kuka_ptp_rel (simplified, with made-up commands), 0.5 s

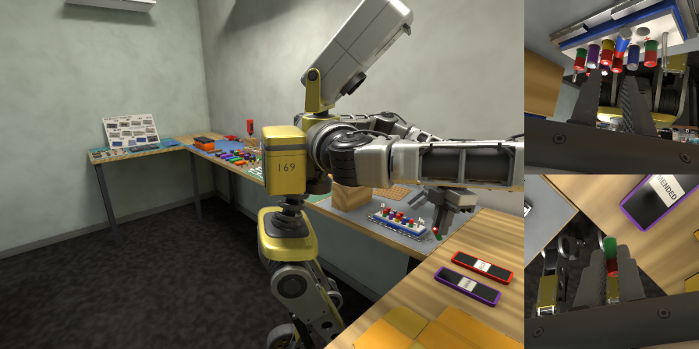R joints 102 46 -106 127 -86 80 -104, 329 -150 121, -4 0 -100, 6 -100 0, 12. L joints 90 6 -111 62 -53 103 40, 389 51 91, -65 13 -75, -22 -98 2, 21. Torso joints 393. Base. Camera -160 -718 498, 4 94 -33, 100 -6 -4

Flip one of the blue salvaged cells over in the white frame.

R: GRIP(0.4)
L: PTP_REL {A1 -2.64, A2 -2.73, A3 -0.72, A4 -5.35, A5 0.67, A6 2.06, A7 -0.55}
